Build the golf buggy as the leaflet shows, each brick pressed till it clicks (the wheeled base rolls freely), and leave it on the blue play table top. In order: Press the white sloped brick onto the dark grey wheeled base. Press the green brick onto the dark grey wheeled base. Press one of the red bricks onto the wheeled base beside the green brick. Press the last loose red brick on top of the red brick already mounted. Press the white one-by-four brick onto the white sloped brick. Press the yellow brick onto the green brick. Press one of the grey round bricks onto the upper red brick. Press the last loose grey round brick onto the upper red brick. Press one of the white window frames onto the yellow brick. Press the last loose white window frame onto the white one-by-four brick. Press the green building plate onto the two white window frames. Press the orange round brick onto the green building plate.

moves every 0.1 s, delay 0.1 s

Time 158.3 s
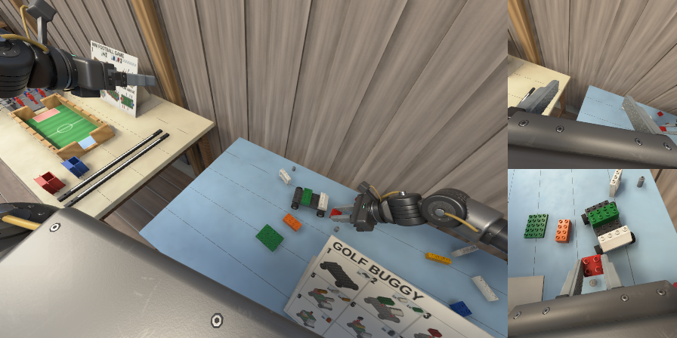C550 R568659334444576532550500587030e636585260 L430556369538548579591498458110e352524278

R458501531500491500500
R464500527501492499500
R471500521500494499500
R478500516500495500500
R486500511500497500500
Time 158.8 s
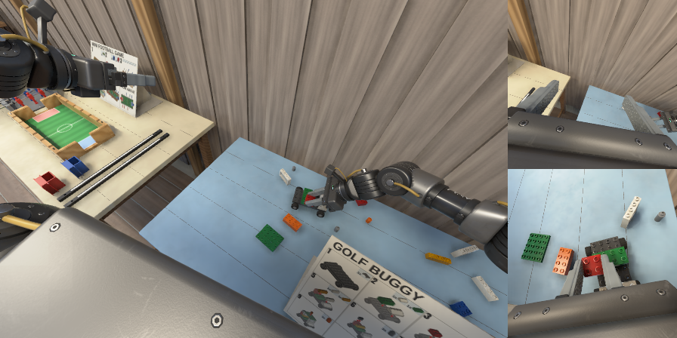C550 R548659349440577523536500593030e618584280 L430556369538548579591498458110e353524278

R492500506501498500500
R497500502
hold
R500500500
hold
hold
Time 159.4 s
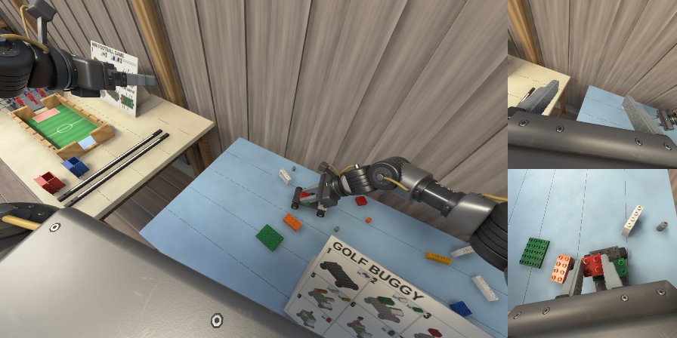C550 R544659352440577522533499594030e613584284 L430556369538548579591498458110e352524278

R495500510
R491501519
R490501521
R492501516
R496500509500500500500
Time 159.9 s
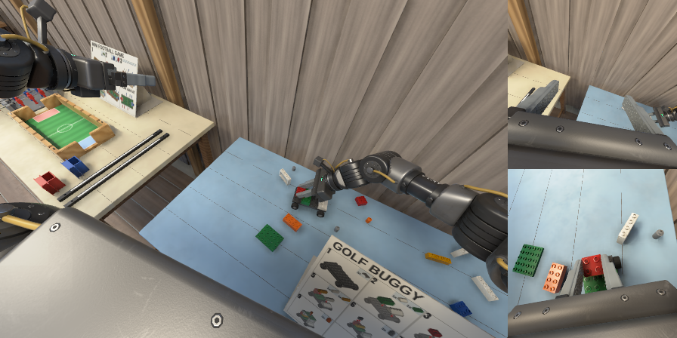C550 R542660357439577521533500594030e607583289 L430556369538548579591498458110e352524278

R499501503
R501506500
R500511499
R500512500
R501510500
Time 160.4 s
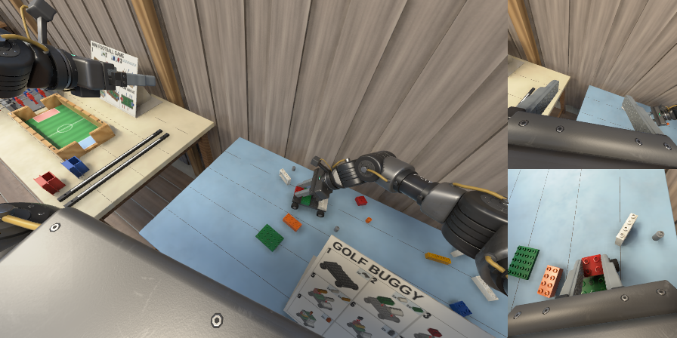C550 R541663360439577521533500594030e603584290 L430556369538548579591498458110e352524278

R501507500
R501504499
R501503499
R501504499
hold
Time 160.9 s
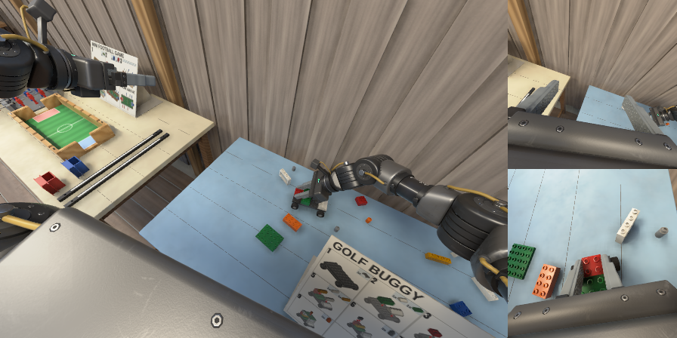C550 R541666359439577521533500594030e602586290 L430556369538548579591498458110e352524278

hold
hold
hold
R501506500
R501509500
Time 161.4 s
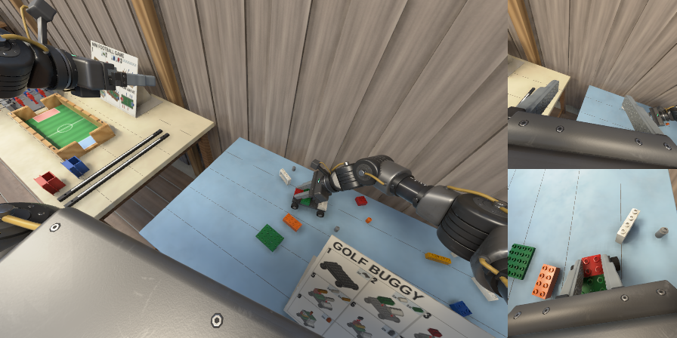C550 R541666360439576522533499594030e602586290 L430556369538548579591498458110e352524278

R501510500
hold
R501505500
R501502500
hold
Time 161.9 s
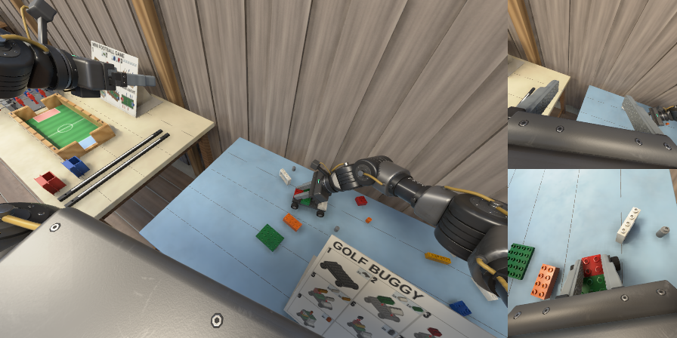C550 R541666360439576522533500594030e601586291 L430556369538548579591498458110e353524279

hold
hold
hold
R500502500500500500515
R501502500500500500511
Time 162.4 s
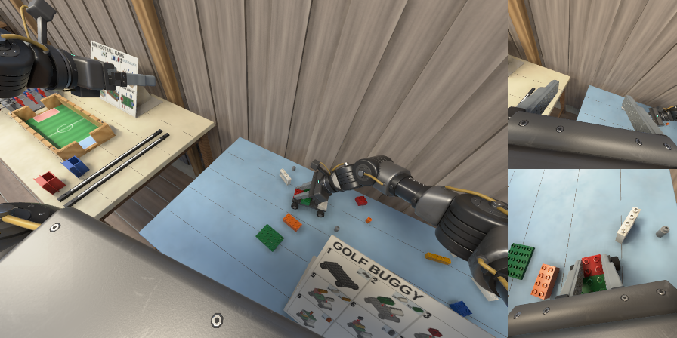C550 R541666360439576521533500594030e601586290 L430556369538548579591498458110e353524278

hold
R500501500
hold
hold
hold
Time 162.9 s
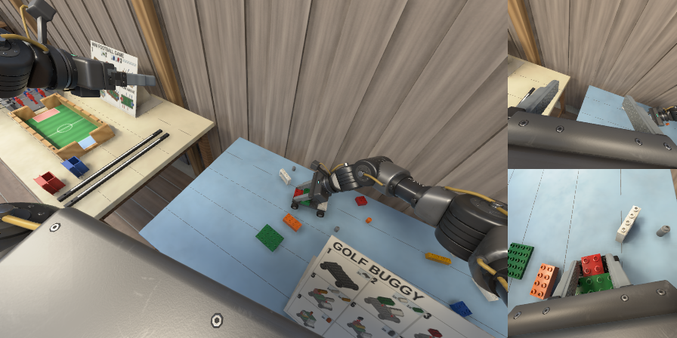C550 R541667359439576521533500594044e601587290 L430556369538548579591498458110e352524278

hold
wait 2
R500488500500500500510
R503478500500501499500
R515475500500508498500
R529481499499515498500
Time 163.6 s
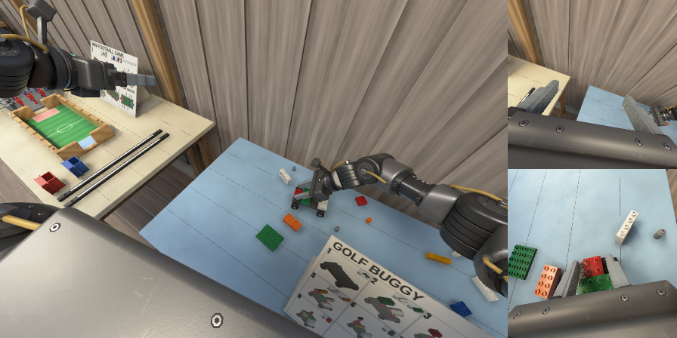C550 R541663360440577522533499594051e604584290 L430556369538548579591498458110e352524278

R539486499498519498500
R542491498498520498500
R542496498498520498500
R542498498498520498500
R542500498498520497500
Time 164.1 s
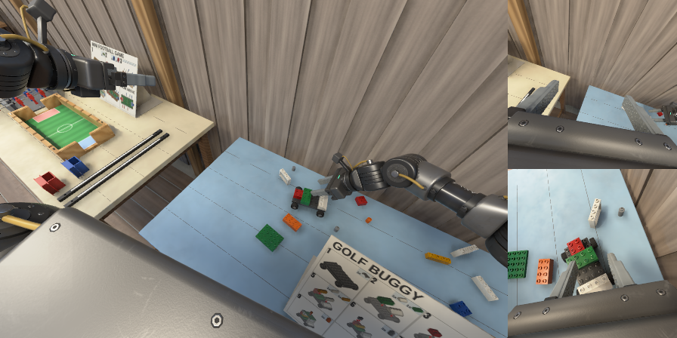C550 R559656359452580537560500580051e619582280 L430556369538548579591498458110e352524278

R543502497498520497500
R543504497497520498500
R543505497497520499500
R543507498497520498500
R542509497497520498500
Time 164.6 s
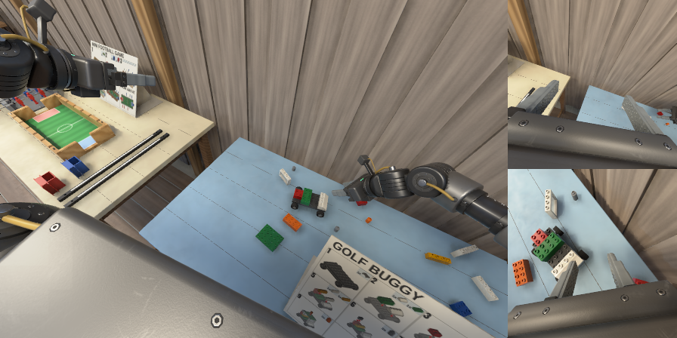C550 R578657358468583546582500557051e628583272 L430556369538548579591498458110e352524278

R542511496497520498500
R541513496497520499500
R535514497498517499500
R526513498498514499500
R517510498499510499500
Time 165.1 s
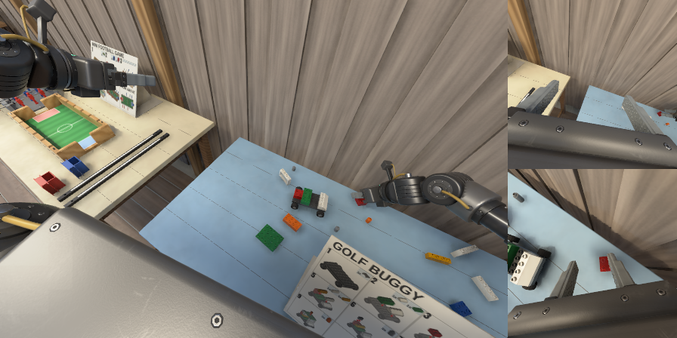C550 R599662357486586550596500526051e631585267 L430556369538548579591498458110e352524278

R510506499499506500500
R505503499
R502501500500501500500
hold
hold
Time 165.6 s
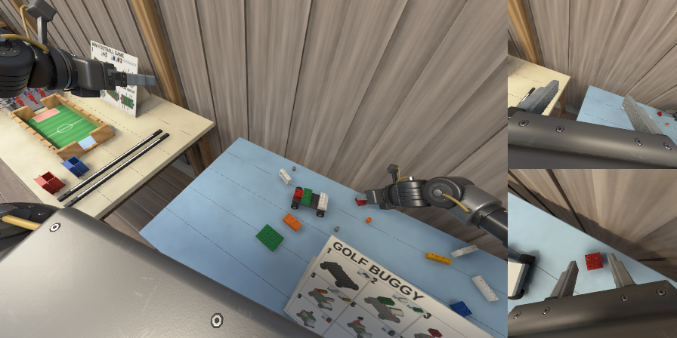C550 R606666356493587549599500514051e631586266 L430556369538548579591498458110e352524278

R499511503
R499522505
R499524504
R500517502
R500509501
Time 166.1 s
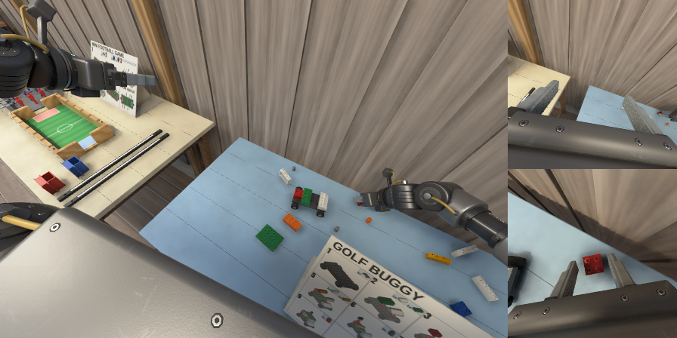C550 R605673357493587549599500514051e628589267 L430556369538548579591498458110e352524278

hold
hold
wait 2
R500500499500500500460
R500500499500500500460
R500500500500500500460
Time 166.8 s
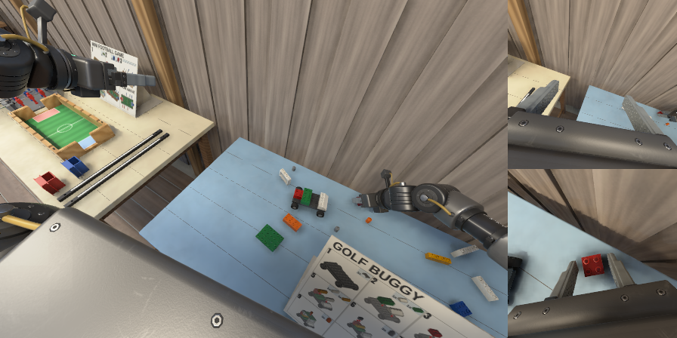C550 R605675358493587550599500514051e627591268 L430556369538548579591498458110e352524278

R500500500500500500460
R500500500500500500467
hold
hold
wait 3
R500488500
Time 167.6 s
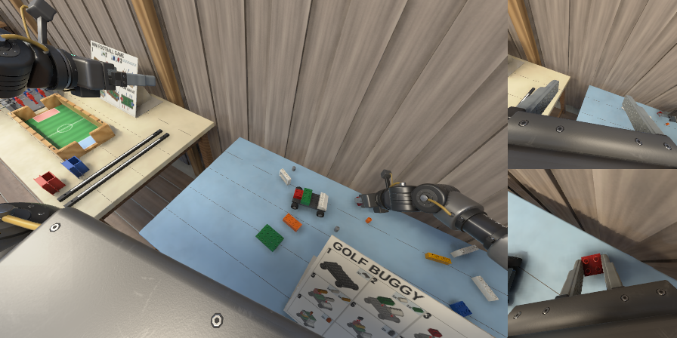C550 R605675358493587550599500514030e627591268 L430556369538548579591498458110e352524278

R497475498500501500500
R485467490500504500500
R469467480500508500500
R457471477500510500500
R451474481500511500500
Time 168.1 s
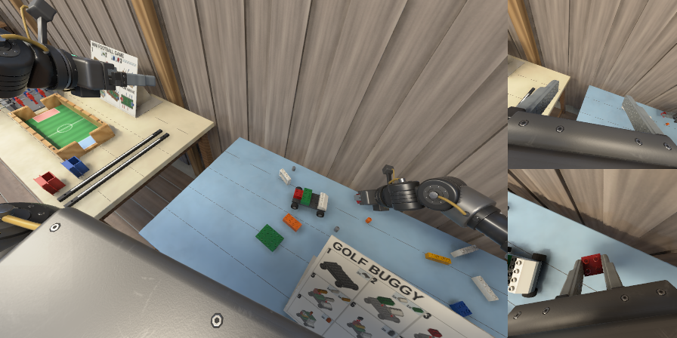C550 R597662353497586550600500507030e631587265 L430556369538548579591498458110e352524278

R446480486499511500500
R444484491499511500500
R442490496499511500500
R441493502500511500500e451498544
R440498508500511500500e444486550
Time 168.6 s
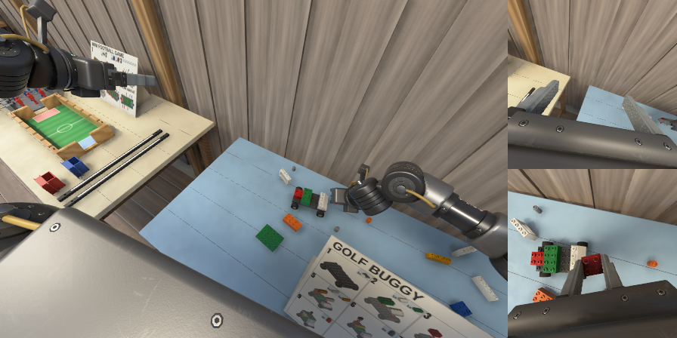C550 R571654347506586550599501488030e621588275 L430556369538548579591498458110e352524278

R443502513499511499500e440477550
R451507518499510499500e441482540
R461509521500509500500e448491527
R473510521500507500500
R483509518500505500500
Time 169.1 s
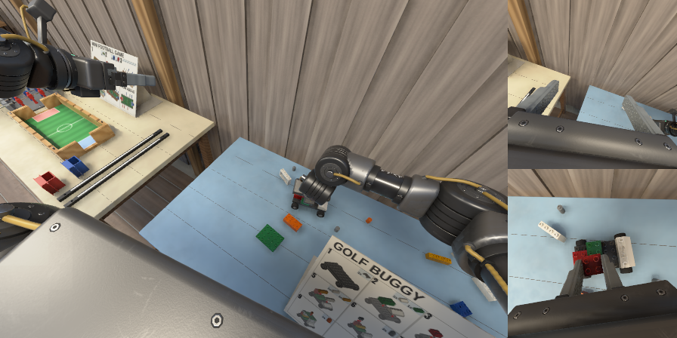C550 R547656355515587548596500471030e594582295 L430556369538548579591497458110e353524278

R490507513500503500500
R495504508501502501500
R498502504
hold
hold
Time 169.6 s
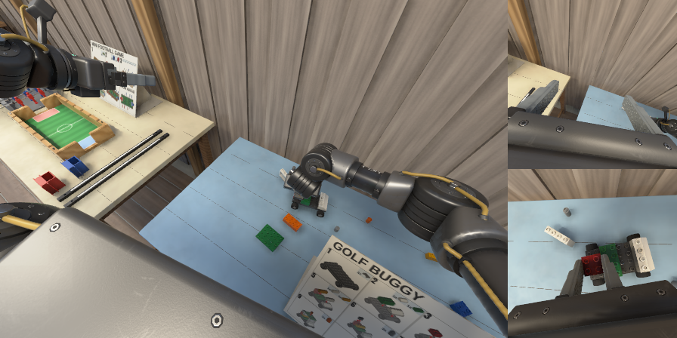C550 R543659360516587547594500467030e584582298 L430556369538548579591498458110e353524278

hold
hold
R500503501
R500505501
R500505500
R500503500
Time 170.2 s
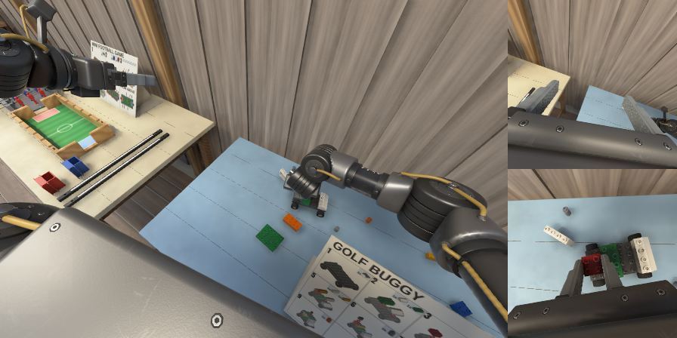C550 R543660360516587547594500467030e584583298 L430556369538548579591498458110e352524278

R500503500
R500504500
hold
hold
hold
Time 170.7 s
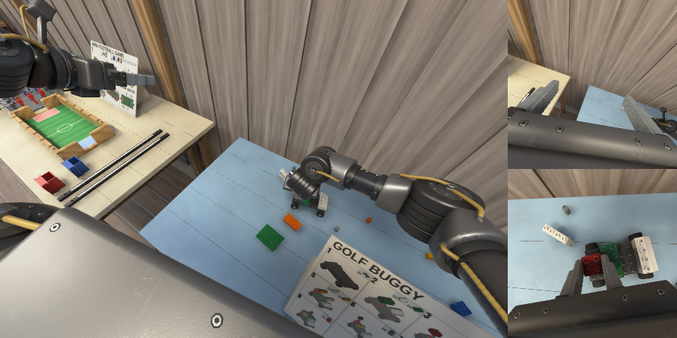C550 R543661360516586548594500467030e584584298 L430556369538548579591498458110e353524278

R500505500
R500509500
R501510500
hold
R501505500499500500500
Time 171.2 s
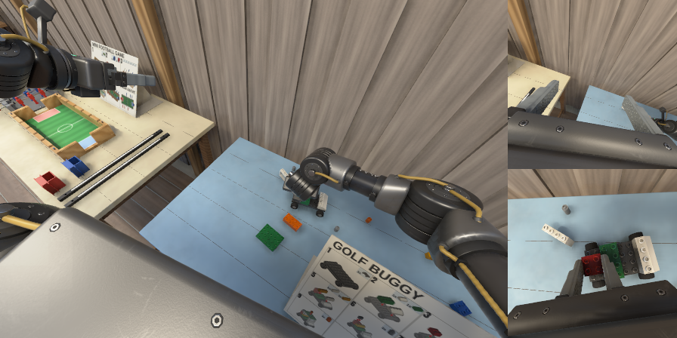C550 R543662361517586548594500467030e584584298 L430556369538548579591498458110e353524279

R501502499
R501501499
hold
hold
R500501500
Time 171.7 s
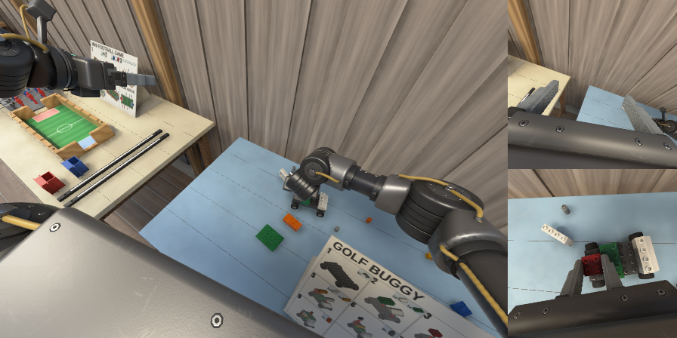C550 R543662360517586548594500467030e584584298 L430556369538548579591498458110e352524278

hold
hold
hold
R501501500500500500515
R501501500500500500511
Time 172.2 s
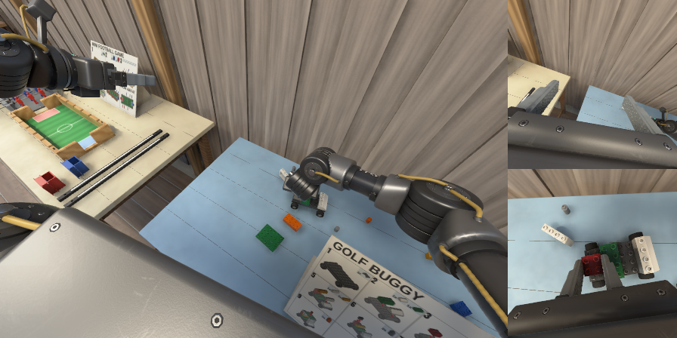C550 R543662360517586548594500467030e584584298 L430556369538548579591498458110e352524278

hold
hold
hold
hold
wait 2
R500489500
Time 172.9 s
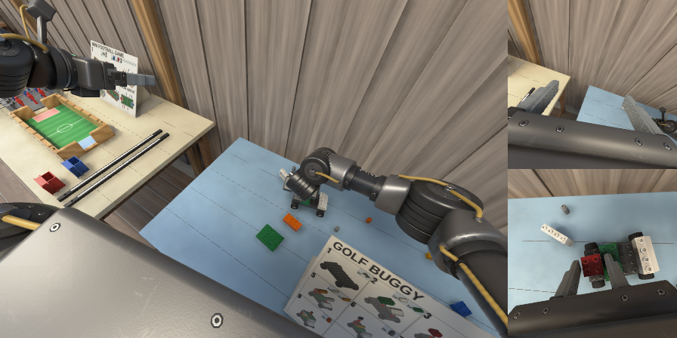C550 R543662360517586548594500467041e584584298 L430556369538548579591498458110e352524278

R503479497
R519477488500498500500
R538483477500496500500
R551489470500495500500
R554493468499494500500
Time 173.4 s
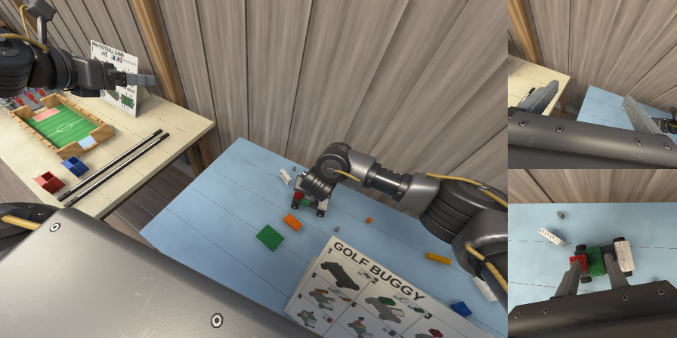C550 R550654356515586548595500469041e594581296 L430556369538548579591497458110e353524278

R554497468499494500500
R553498468499494500500
R552499468500494500500
R552500469500494500500
R553501468500495500500
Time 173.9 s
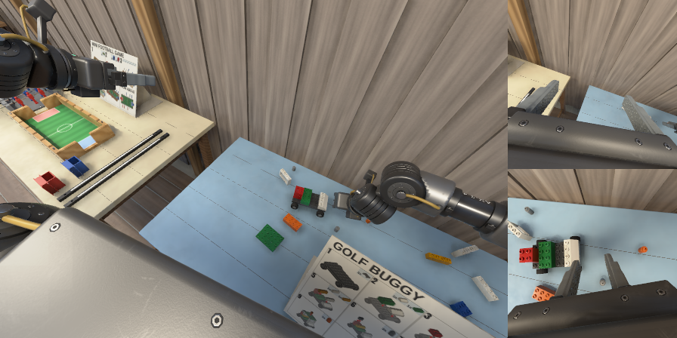C550 R578652339510586549598500480041e623579279 L430556369538548579591497458110e353524278

R553502468500495500500
R552502468500494500500
R552502468500494500500e536491438
R551503468500494501500e530488439
R552505468500494501500
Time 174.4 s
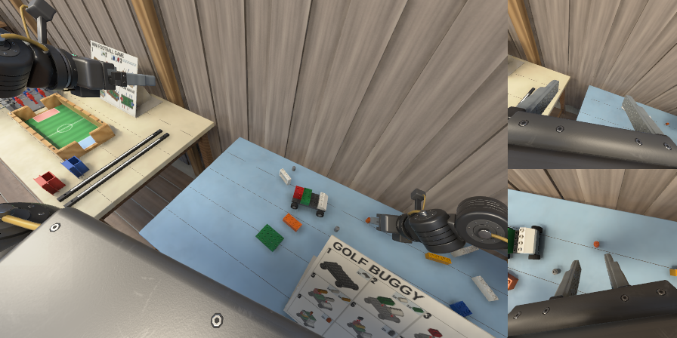C550 R604653323505586550599500490041e644577250 L430556369538548579591498458110e352524278

R552505468500494500500
R552505469500494500500
R551506469500494500500
R552507469500495500500
R551508468500495500500
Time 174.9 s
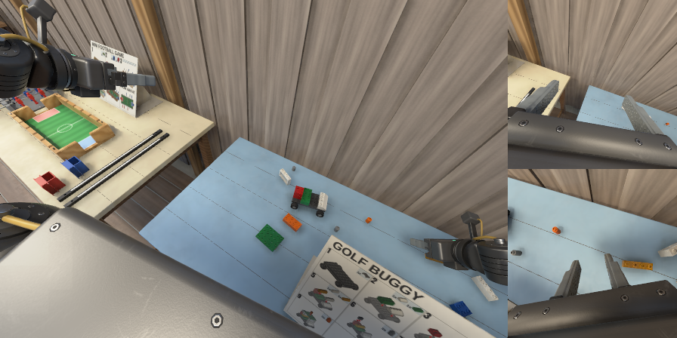C550 R630656308500587550600500500041e654571223 L430556369538548579591498458110e352524278

R551508468500494500500
R551509469500494500500
R551510470500495500500
R551513469500495500500
R548514470500494500500
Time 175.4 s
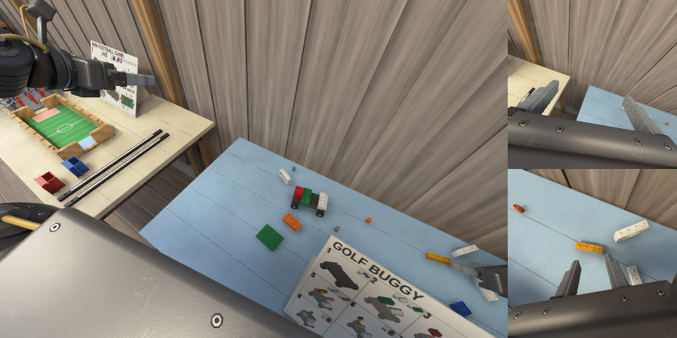C550 R653660294496587550600500509041e655567206 L430556369538548579591498458110e352524278

R542513474500495500500
R534512478500496500500
R523509485
R514506492
R506503497
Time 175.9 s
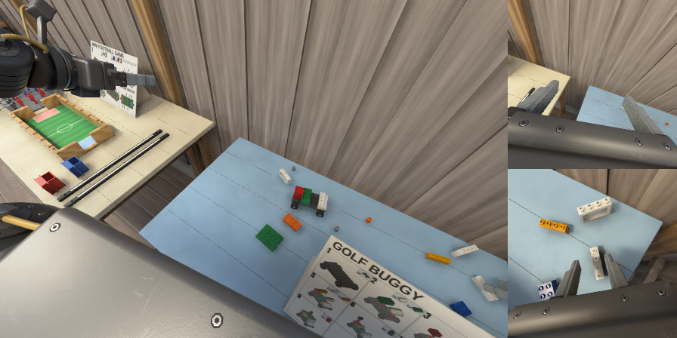C550 R673666282491587549599500517041e654568203 L430556369538548579591498458110e352524278

hold
R500500500500499500500
hold
hold
hold
R499511503500500500494e500504508
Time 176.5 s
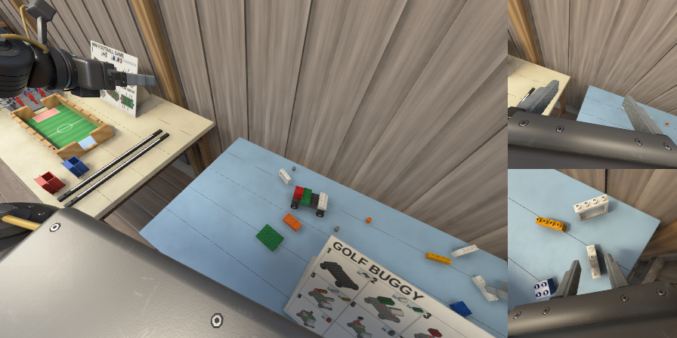C550 R674667281491587549598500517041e655568203 L430556369538548579591498458110e352524278

R498522506e499510515
R498524505
R500517502
R500509499
R500503499
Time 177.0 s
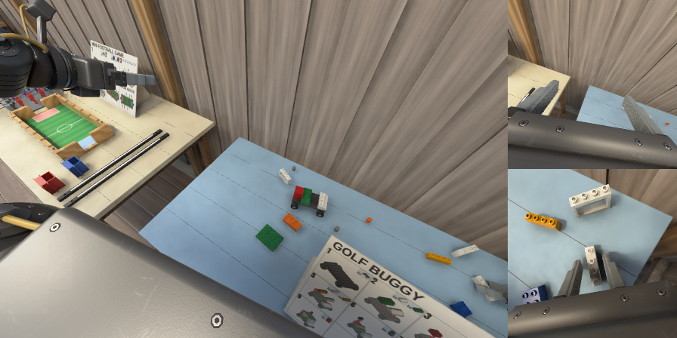C550 R674675282491587549598501517035e654572208 L430556369538548579591498458110e352523278

hold
hold
hold
hold
hold
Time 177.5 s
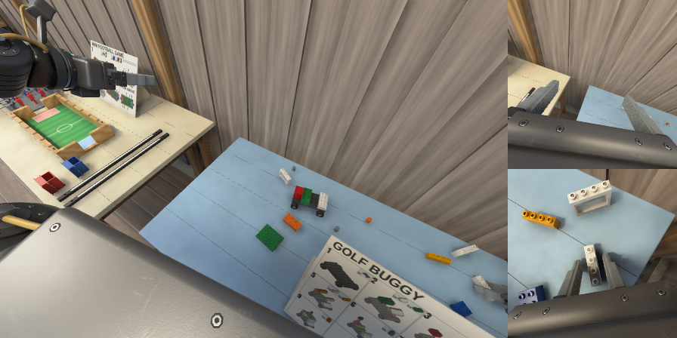C550 R674675283491587549598500517035e654573208 L430556369538548579591498458110e352524278

R500500500500500500465
hold
hold
hold
hold
hold
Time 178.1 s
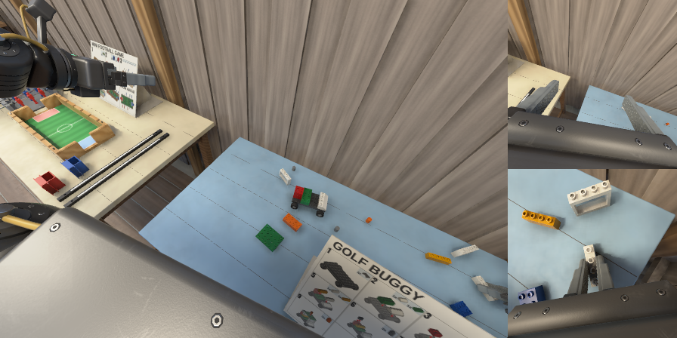C550 R674675283491587549598500517015e654573209 L430556369538548579591498458110e352524278

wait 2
R500488500
R497476502500501500500
R483470512500503500500
R466473522500505500500
R455478529500506500500
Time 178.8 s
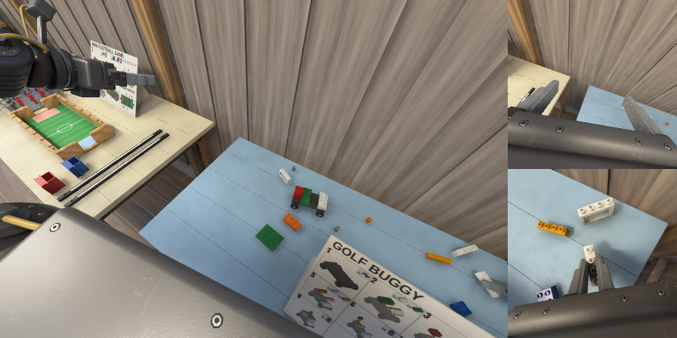C550 R671668284492587549599500515015e654568206 L430556369538548579591498458110e352524278

R452483531500506500500
R452486532500506500500
R451488532500507500500
R451490532500507500500
R451491532500506500500
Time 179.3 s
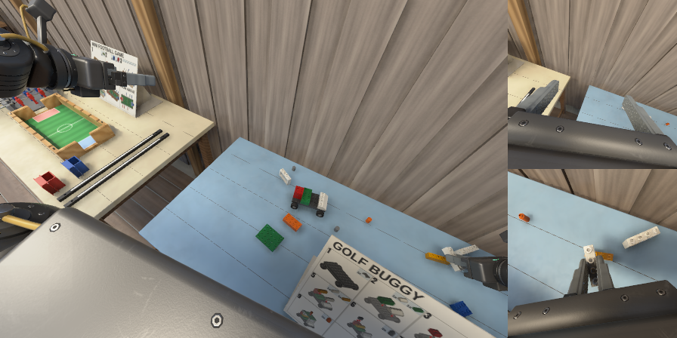C550 R648660299498587550600500504015e655568210 L430556369538548579591498458110e352524278

R451492532500506500500e496508538
R451493532500506500500e494507544
R450495532500506500500
R450495532500506500500
R450495532500507500500
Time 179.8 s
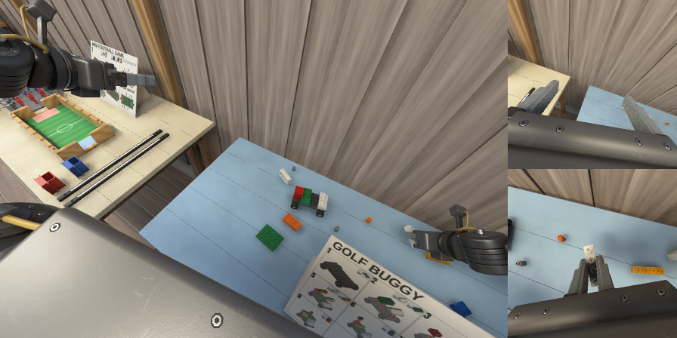C550 R621656316504587550600500492015e652573230 L430556369538548579591498458110e352524278

R450496532500507500500
R451497532500507500500
R450498533500507500500
R450498533500507500500e462505560
R450499532500506500500e458503557
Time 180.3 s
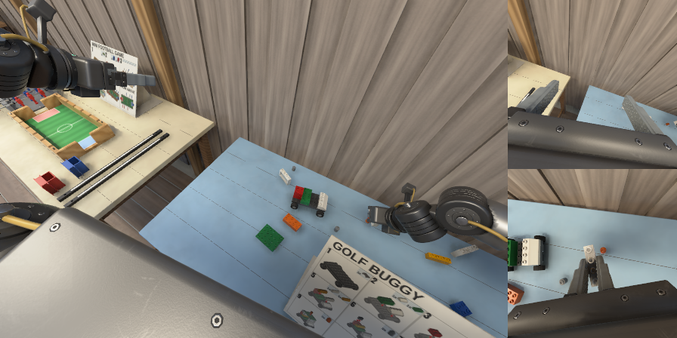C550 R596654332509586549598500481015e640579257 L430556369538548579591498458110e352524278

R449500532500506500500
R451501531500506500500
R456501528500506500500
R462502524500506500500
R469503519500504500500
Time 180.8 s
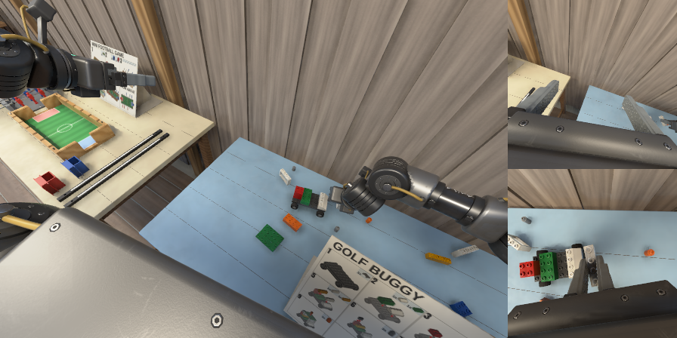C550 R573655347514587548596501470015e618581282 L430556369538548579591498458110e353524278

R476503514500503500500
R484502510500502500500
R491501506
R496500502
R499500500
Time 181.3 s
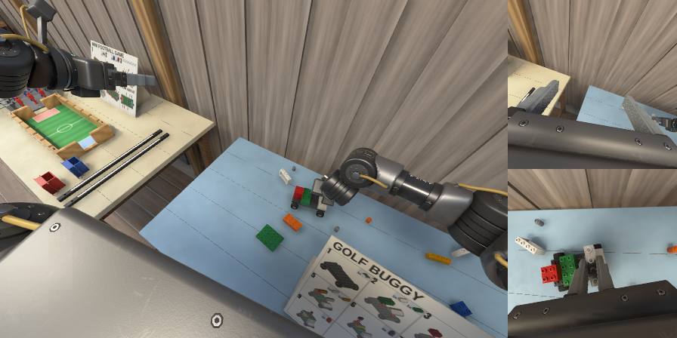C550 R564656353516587547594500466015e605582290 L430556369538548579591498458110e352524278

hold
hold
R500507500
R500513500
R500515500
R501511500
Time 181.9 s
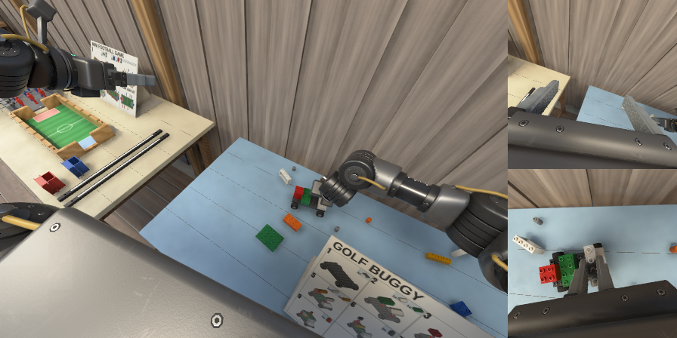C550 R563658353516587547594500467015e604584290 L430556369538548579591498458110e352524278

R500507499
R500504499
R500503500
R500503500
hold
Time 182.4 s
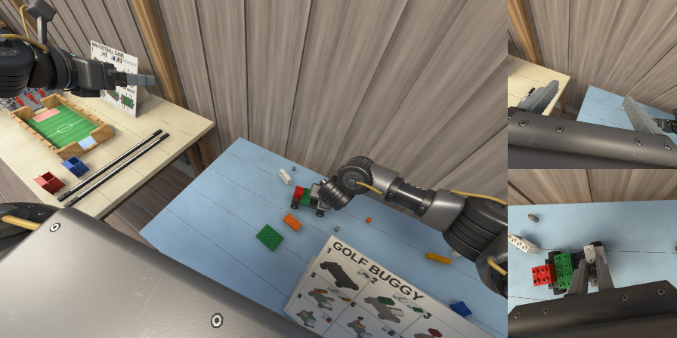C550 R563662353516587547594500467015e604586289 L430556369538548579591498458110e352524278

R500502500
hold
hold
hold
R500506500
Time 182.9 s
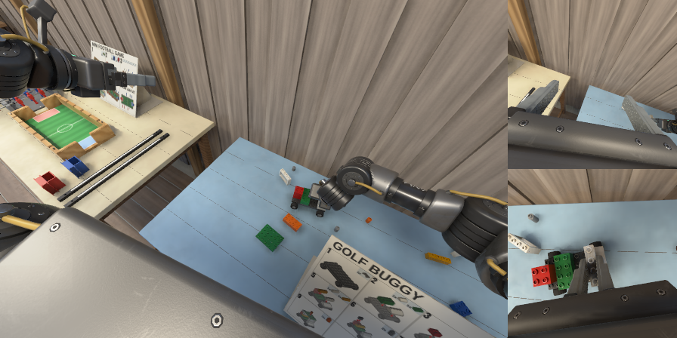C550 R563662353516586547594500466015e604586289 L430556369538548579591498458110e352524279

R500509500
R501509500
R501507500
R501505500
R501502500
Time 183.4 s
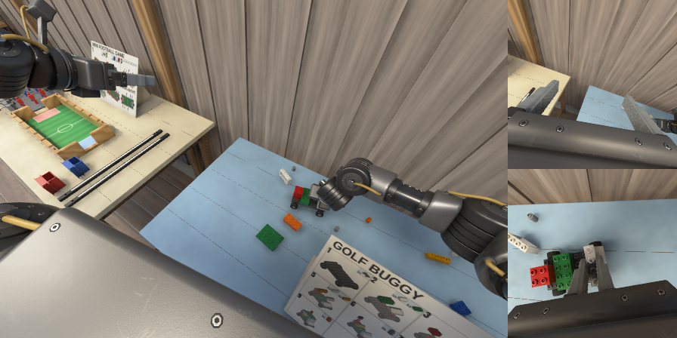C550 R563663354517586548594500466015e604586289 L430556369538548579591498458110e353524279

hold
hold
hold
hold
hold
